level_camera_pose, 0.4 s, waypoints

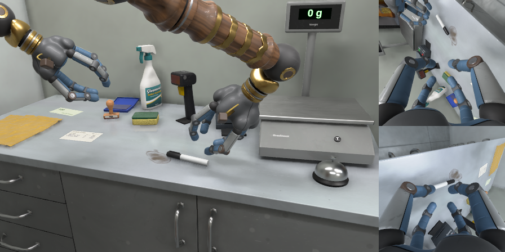R 39 346 785, -55 77 32, -12 -46 88, 51, tips 0 -36 179, 35 0 179, 0 35 179, -35 0 179. L -262 214 867, 70 67 25, -25 56 -79, 51, tips 0 35 179, 35 0 179, 0 -35 179, -35 0 179. Camera 430, -1 36 93, 100 3 0
R510586446445577532488454588051t500500500i500500500m500500500r500500500 L435554467570567525475556421051t500500500i500500500m500500500r500500500

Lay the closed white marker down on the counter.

R516571442444577532488455588050t500501500i500500499 L435553467570567525475556421051
